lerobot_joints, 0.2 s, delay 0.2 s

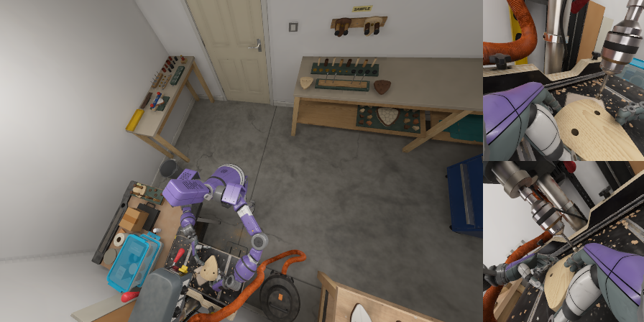R joints 53 22 -36 123 31 -50 90, 495 79 242, 8 96 -28, 99 -9 -3, 96, tips 15 -12 123, 21 106 124, 4 106 125, -13 107 122. L joints 117 55 -97 79 134 -44 -1, 597 175 216, -21 -63 -75, -95 32 0, 54, tips 14 0 125, 14 -93 126, 6 -44 66, -10 -41 59. Torso joints 419. Base. Camera 180 548 1553, -30 -31 -90, -30 93 -21
{"right_j1.pos": 52.6, "right_j2.pos": 21.8, "right_j3.pos": -36.1, "right_j4.pos": 123.1, "right_j5.pos": 30.5, "right_j6.pos": -50.3, "right_j7.pos": 90.0, "right_grip.pos": 100, "right_thumb_x.pos": 15.1, "right_thumb_y.pos": -12.1, "right_thumb_z.pos": 123.1, "right_index_x.pos": 20.8, "right_index_y.pos": 106.3, "right_index_z.pos": 123.8, "right_middle_x.pos": 3.9, "right_middle_y.pos": 106.1, "right_middle_z.pos": 125.2, "right_ring_x.pos": -12.6, "right_ring_y.pos": 107.0, "right_ring_z.pos": 121.6, "left_j1.pos": 116.8, "left_j2.pos": 54.9, "left_j3.pos": -97.2, "left_j4.pos": 79.0, "left_j5.pos": 134.2, "left_j6.pos": -44.1, "left_j7.pos": -1.4, "left_grip.pos": 56, "left_thumb_x.pos": 13.6, "left_thumb_y.pos": 0.2, "left_thumb_z.pos": 125.1, "left_index_x.pos": 14.4, "left_index_y.pos": -92.9, "left_index_z.pos": 125.8, "left_middle_x.pos": 6.2, "left_middle_y.pos": -44.2, "left_middle_z.pos": 66.3, "left_ring_x.pos": -9.6, "left_ring_y.pos": -41.4, "left_ring_z.pos": 59.2, "t1.pos": 419.2, "forward.pos": 0.0, "left.pos": 0.0, "turn_left.pos": 0.0}

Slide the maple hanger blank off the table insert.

{"right_j1.pos": 54.6, "right_j2.pos": 21.9, "right_j3.pos": -41.4, "right_j4.pos": 124.7, "right_j5.pos": 35.6, "right_j6.pos": -48.8, "right_j7.pos": 87.5, "right_grip.pos": 100, "right_thumb_x.pos": 15.0, "right_thumb_y.pos": -12.6, "right_thumb_z.pos": 122.7, "right_index_x.pos": 20.7, "right_index_y.pos": 106.2, "right_index_z.pos": 123.8, "right_middle_x.pos": 3.9, "right_middle_y.pos": 106.7, "right_middle_z.pos": 125.2, "right_ring_x.pos": -11.4, "right_ring_y.pos": 106.0, "right_ring_z.pos": 121.9, "left_j1.pos": 126.9, "left_j2.pos": 74.9, "left_j3.pos": -108.7, "left_j4.pos": 104.3, "left_j5.pos": 118.4, "left_j6.pos": -31.0, "left_j7.pos": 20.6, "left_grip.pos": 40, "left_thumb_x.pos": 17.6, "left_thumb_y.pos": -5.8, "left_thumb_z.pos": 126.0, "left_index_x.pos": 15.4, "left_index_y.pos": -87.9, "left_index_z.pos": 126.8, "left_middle_x.pos": 6.2, "left_middle_y.pos": -44.2, "left_middle_z.pos": 67.3, "left_ring_x.pos": -9.7, "left_ring_y.pos": -41.4, "left_ring_z.pos": 59.3, "t1.pos": 418.6, "forward.pos": -0.1, "left.pos": 0.0, "turn_left.pos": 0.0}
